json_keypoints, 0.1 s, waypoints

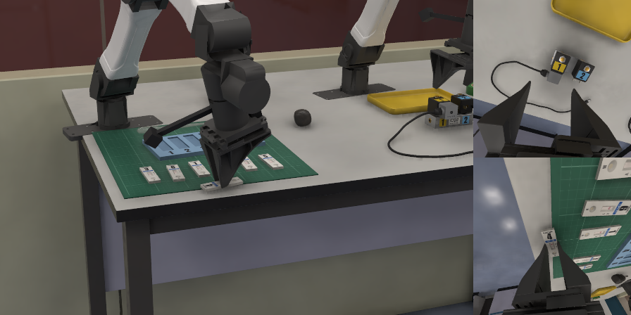R 468 -247 867, -10 27 -96, -99 -4 9, 19. L 397 294 953, -9 -5 -100, -1 100 -5, 75. Camera 1571 -762 1348, -84 42 -34, 44 90 0
{"right": {"points": [480.2, -279.2, 981.9, 487.4, -246.0, 865.2, 448.9, -247.3, 868.9]}, "left": {"points": [407.7, 299.6, 1072.9, 397.0, 341.4, 951.2, 397.5, 246.5, 955.7]}}

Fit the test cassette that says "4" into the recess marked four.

{"right": {"points": [438.7, -268.1, 1005.7, 453.5, -238.2, 889.5, 425.2, -232.6, 891.0]}}
